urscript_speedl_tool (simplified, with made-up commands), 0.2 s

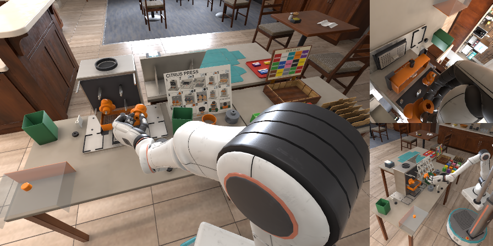R -206 549 531, 3 12 99, -97 26 0, 19, tips 21 46 176, 34 89 178, 8 84 177, -14 61 79, -31 60 72. Base. Camera 827, 0 74 67, 100 0 0

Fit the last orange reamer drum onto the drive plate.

speedl(in_tool([0.070, 0.174, 0.023, -0.58, -0.61, -0.78]), a=5)
rq_move(248)
set_thumb([0.000, 0.000, 0.000])
set_index([0.000, 0.000, 0.000])
set_middle([0.000, 0.000, 0.000])
set_ring([0.000, 0.000, 0.000])
set_little([0.000, 0.000, 0.000])
set_base([0.000, 0.000, 0.00])
